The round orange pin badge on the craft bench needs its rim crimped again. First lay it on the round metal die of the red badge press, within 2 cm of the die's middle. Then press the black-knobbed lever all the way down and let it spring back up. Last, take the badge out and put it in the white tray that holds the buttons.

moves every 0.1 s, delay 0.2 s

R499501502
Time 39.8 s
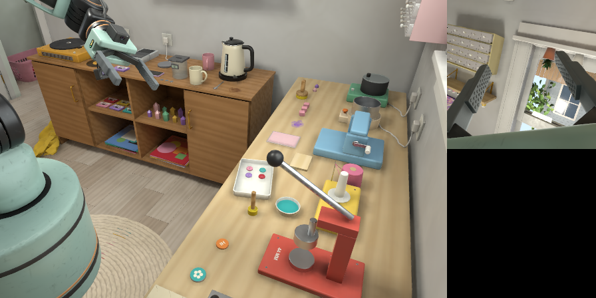C534 R458566399556539427560541569080e339498434

hold
R499501501500501500500
R498502500501502499500
R498503499503503498500
R497505497504505497500
R496506496505507495500
R495507494506508494500
R494508493508510493500
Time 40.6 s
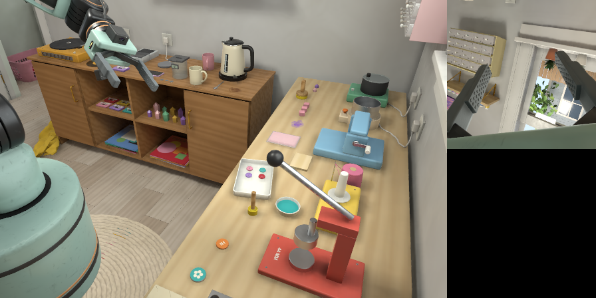C534 R457567398555540427563538568080e340498435

R493509492509512493500e515495500
R492510490510514492500e517494500
R491511490510515491500e519494501
R490512488511517489500e519494503
R488514488512519488500e520495503
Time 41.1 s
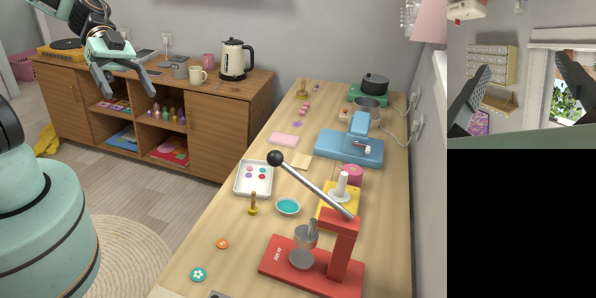C534 R455570395548544424575524561080e342498436

R487515487512521486500e521495503
R486516487512523485500e522495503
R484516487513524484500e523495503
R483517487513526484500e524495503
R481518487513528483500e525494502
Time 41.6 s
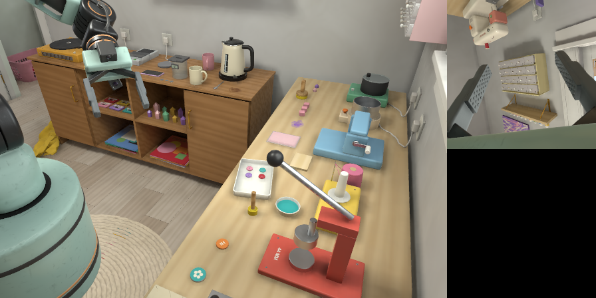C534 R451575389535550420592500540080e347498438

R480519487512531482500e527494502
R479519488512533480500e528494501
R478520489511534479500e528494500
R476520490510536479500e529494499
R475520491509538479500e530494498
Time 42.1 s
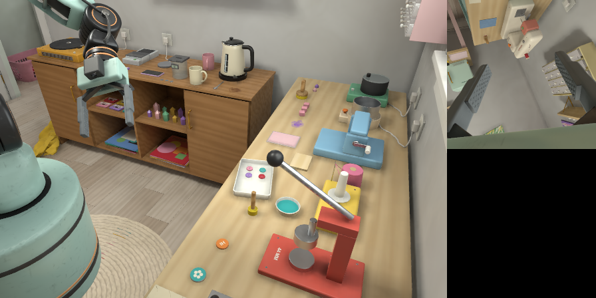C534 R444582382515558420596472498080e353497440

R474520493508540478500e531494497
R474520495507542478500e531494496
R473520498505544478500e531494495
R473520500504546478500e532494493
R473520502502547478500e532494492
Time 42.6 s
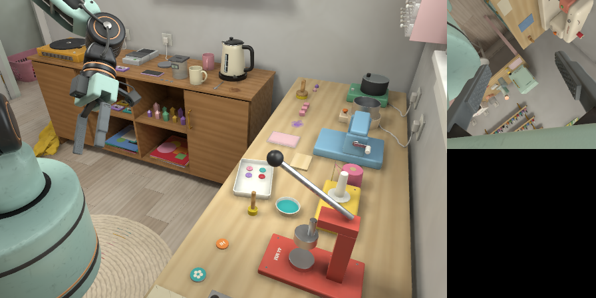C534 R434591378492567426567449447080e361496441

R473519504500549479500e533493491
R473518506499550480500e532494490
R474517509498552481500e532494489
R475517511496553482500e531494488
R477516514494554483500e531494486
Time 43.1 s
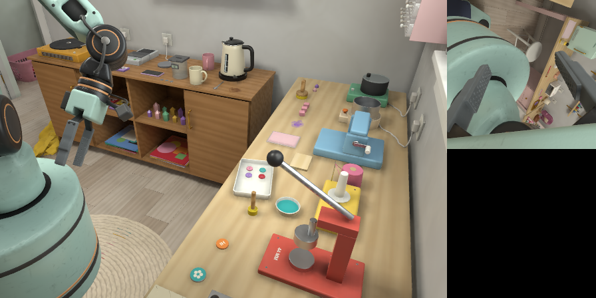C534 R423599378469575442502439421080e370495441

R479515516493555485500e531495485
R480513518492556488500e530495483
R482512522493558490500e530494479
R482510532496560495500e528491470
R482504547505555502500e523487456
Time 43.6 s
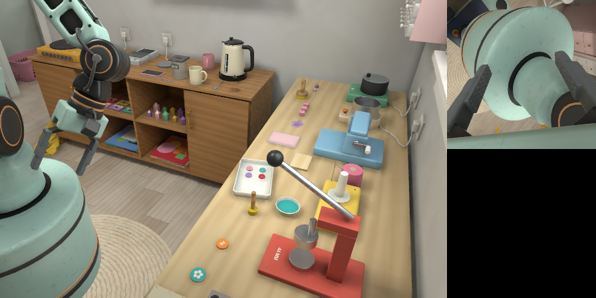C534 R414605383452581468434442452080e379493438

R482495558517542508500e515484444
R484484562527526510500e508483437
R486475560533514510500e503485435
R489468555536506507500e500488436
R494467545538499501500e499492437
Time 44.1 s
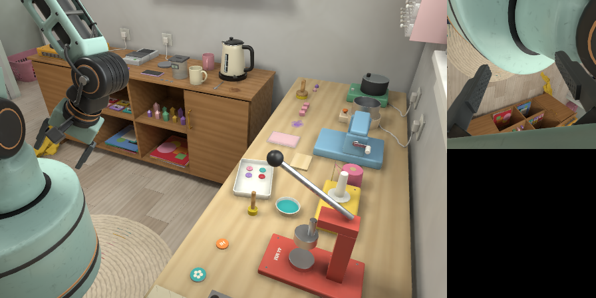C534 R408606401441579514420440500080e384489423

R505477528537490490500e497494419
R515494507532483479500e498498412
R524508489524479470500e498499449
R528516477516477465500e499500488
R530520475509475464500e499500499
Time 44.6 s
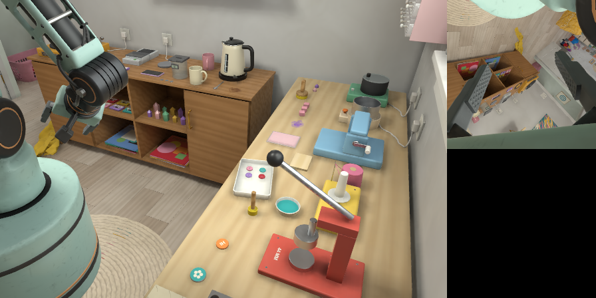C534 R409598416441565548420450467080e384485398

R531521472506473464500e499500485
R532520466504473466500e498500472
R532518466502472467500e498500469
R532516468500472469500e498501469
R532513468499472470500e498501470
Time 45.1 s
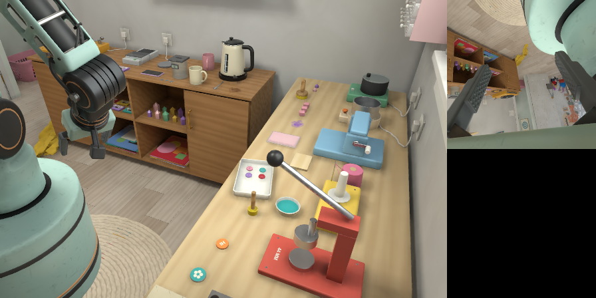C534 R422606404461582543425499434080e383485397

R531511467497472472500e498502471
R530509467496472474500e498502471
R529508468494472476500e499503472
R528506469493473477500e499503473
R527505470493474479500e500503474
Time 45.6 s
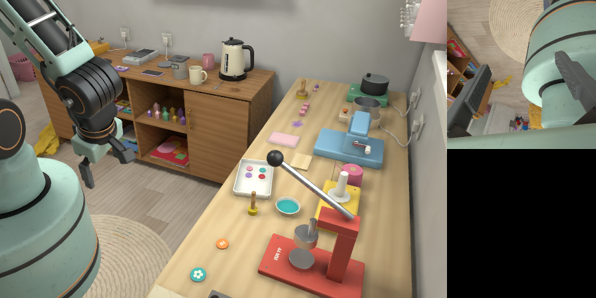C534 R436612390483594531461522410080e383485391

R525503471492474481500
R524502472491475482500
R523500473491476484500
R521499475491478485500e501503479
R519498476491479487500e502503481
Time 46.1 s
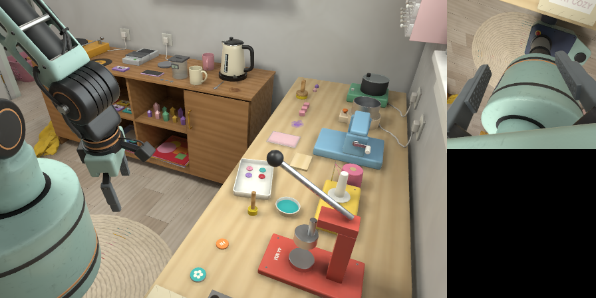C534 R448615376502598518504518402080e383486385

R517498478491481488500
R515498480491482489500
R514497481491484490500
R513497483491485491500e502503484
R511496485492486492500e503502486
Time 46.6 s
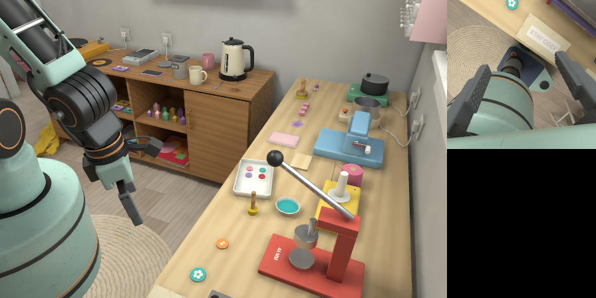C534 R457615366517598509535503407080e382487382

R509496487493488493500e503502486
R508496489493489494500e502503486
R506497491494491495500e502503486
R505497493495493496500
R503497494496494497500
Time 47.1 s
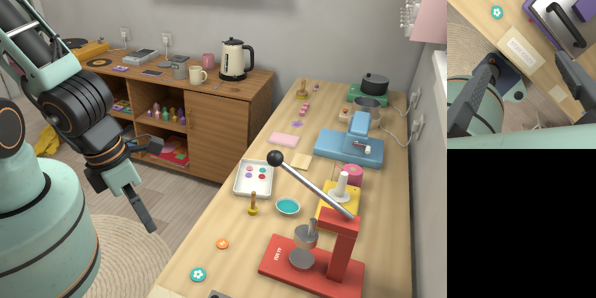C534 R462614359526596502553488416080e382487380

R502497496497496498500
R500498498498497499500
hold
hold
hold
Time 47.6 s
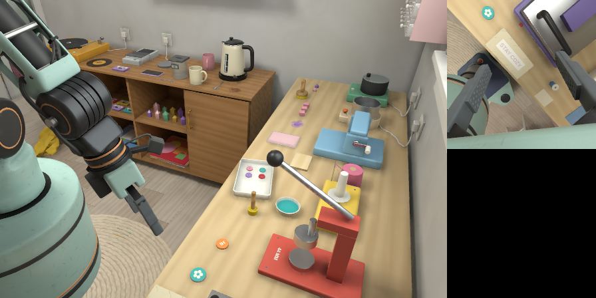C534 R464613356530595499559481421080e382487379

hold
hold
hold
R497498504
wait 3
R497499502
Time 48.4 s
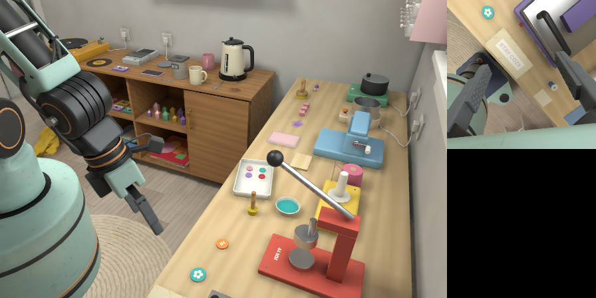C534 R464613356530595499559481422080e382487379

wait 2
R500505508501502499467
R503513515502505499500
R507523525504507499500
R510531532506508500500
R513537536508509499500
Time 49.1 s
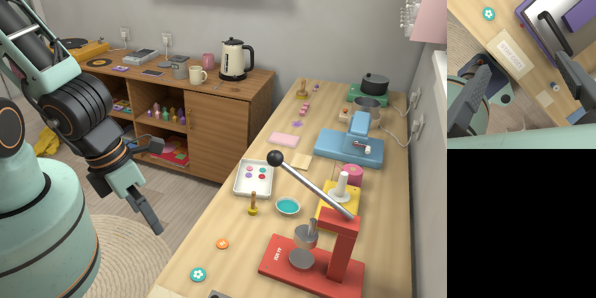C534 R465615357530595499557481420080e383487378

R515541538510509499500
R516544539510509498500
R516545540509509498500
R516547541508510497500
R516549542507510496500
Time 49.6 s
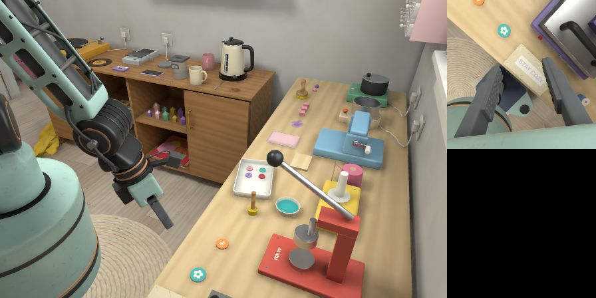C534 R470629371532595507547490412047e399492369

R515551542507511494500
R515552542505511492500
R513552542504511491500e573547514
R511553541503511490500
R510553540503511489500
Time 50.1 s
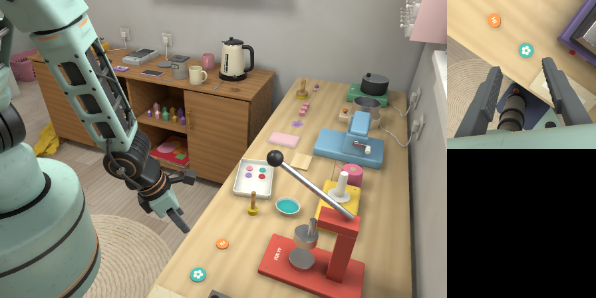C534 R477649387539591512533498405047e427504371

R509554539503511487500
R508553538503511486500
R507551536503510485500
R505545532503508486500e544579508
R502536525503506488500
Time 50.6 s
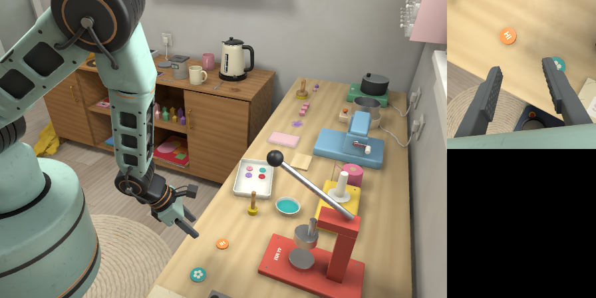C534 R482671402555583508517498401047e456529380

R501525517502504491500
R499514510
hold
hold
hold
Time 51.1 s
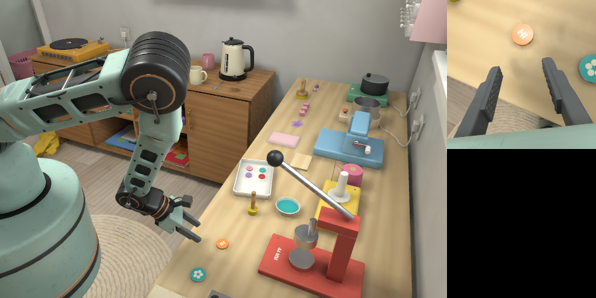C534 R483685411567574506509500400047e469554385

hold
hold
R500501501
R501501501
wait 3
R507505502
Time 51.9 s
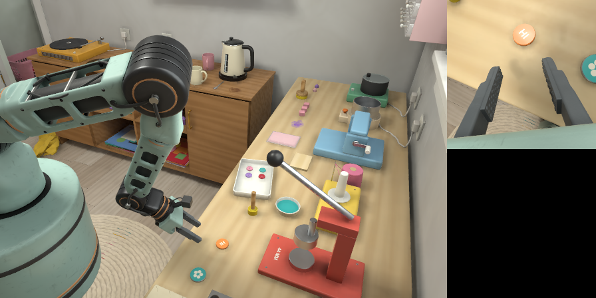C534 R483686411568573506508500400047e470555385

R515509502
R526513501
R533516501
R536517501
R535518501e502510493
R527516501e502511492
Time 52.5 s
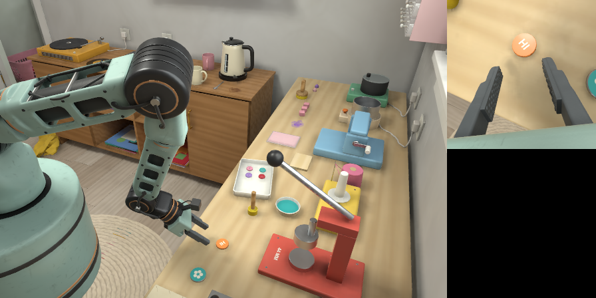C534 R491689412568573506508500400047e470556386

R518515501e503511492
R509513501e502512493
R504512501
R501509501
hold
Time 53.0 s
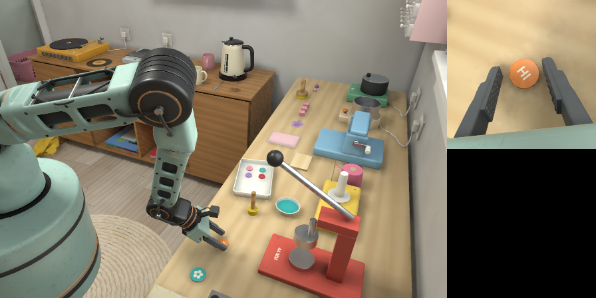C534 R501695412568573506509500400047e472561385

hold
R500503501500500500490
R500503501500500500490
R500503501500500500490
hold
R500502501500500500460
